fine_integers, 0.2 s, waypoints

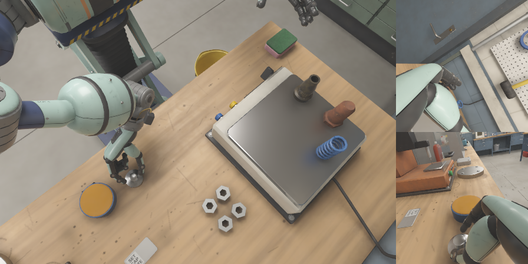R 480 -223 911, 65 -17 -74, -25 -97 0, 21, tips 15 22 124, 15 71 125, 6 44 75, -10 40 66. L 507 225 1217, 75 -65 -7, -63 -75 23, 96, tips 15 12 123, 21 -106 124, 4 -106 125, -13 -107 122. Camera 688 -198 1607, -24 26 -93, 67 74 3
48046,-22332,91079,28298,-3514,10832,2065,1506,2182,12401,1483,7140,12506,645,4353,7465,-994,4013,6563,50746,22468,121658,18727,-4589,16047,9600,1501,1195,12310,2112,-10563,12425,399,-10616,12531,-1256,-10692,12153

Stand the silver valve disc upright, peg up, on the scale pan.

47948,-22223,91159,28292,-3351,10885,0,1514,3473,12404,1592,5843,12516,703,4366,7411,-993,4045,6592,50746,22438,121662,18728,-4602,16058,9600,1501,1195,12310,2112,-10563,12425,399,-10616,12531,-1256,-10692,12153
